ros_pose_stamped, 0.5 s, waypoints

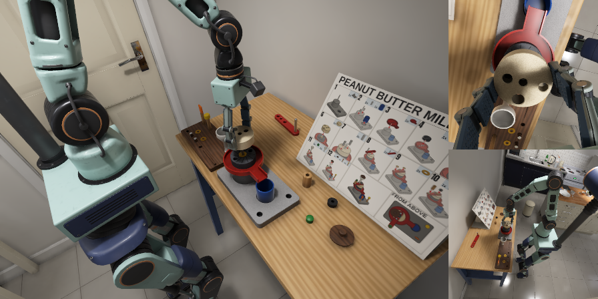R 361 -117 193, 0 0 -100, -92 -39 0, 77. Base. Camera 50 -575 640, 36 65 -67, 79 -59 -16
pose: {position: {x: 0.3609, y: -0.1166, z: 0.1927}, orientation: {x: 0.834, y: -0.551, z: 0.000, w: 0.002}}
gripper: {position: 0.0767}
base: {forward: 0.0000, left: 0.0000, turn_left: 0.000}

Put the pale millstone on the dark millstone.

pose: {position: {x: 0.3604, y: -0.1164, z: 0.1496}, orientation: {x: 0.834, y: -0.551, z: 0.000, w: 0.002}}
gripper: {position: 0.0690}
